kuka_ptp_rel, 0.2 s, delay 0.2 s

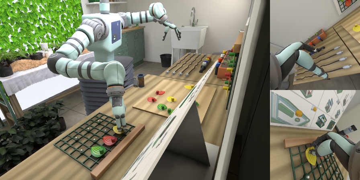R joints -16 68 20 95 62 -91 99, 324 -678 37, 1 0 -100, 27 -96 0, 4, tips 13 31 105, 20 49 105, 5 45 105. L joints 93 36 -64 111 100 -122 131, 467 -3 224, 0 0 -100, -100 0 0, 81, tips 13 10 103, 18 -89 104, 3 -90 105. Torso joints 259. Camera 500 -1109 412, -24 86 -45, 97 23 -7

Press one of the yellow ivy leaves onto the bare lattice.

R: PTP_REL {A1 -0.01, A2 -0.08, A3 -0.05, A4 -0.10, A5 -0.15, A6 0.19, A7 -0.11}
R: GRIP(0.0)
R: SET_thumb({thumb_x -1.3, thumb_y 0.1, thumb_z 0.3})
